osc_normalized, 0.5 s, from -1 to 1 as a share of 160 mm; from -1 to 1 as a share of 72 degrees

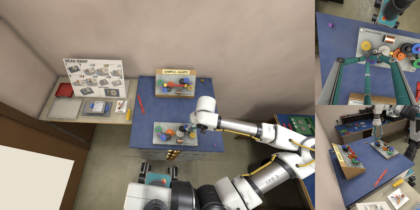R 418 -172 82, 1 1 -100, 25 97 1, 9, tips 0 -9 198, 10 6 199, -10 6 199. Base. Camera 108 0 909, 47 7 -88, 13 -99 -1

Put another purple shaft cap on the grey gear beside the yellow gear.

[-0.018, -0.015, -0.026, 0.001, 0.002, 0.010, 1.00, 0.000, 0.000, 0.000, 0.000, 0.000, 0.000, 0.000, 0.000, 0.000, 0.000, 0.000, 0.000]
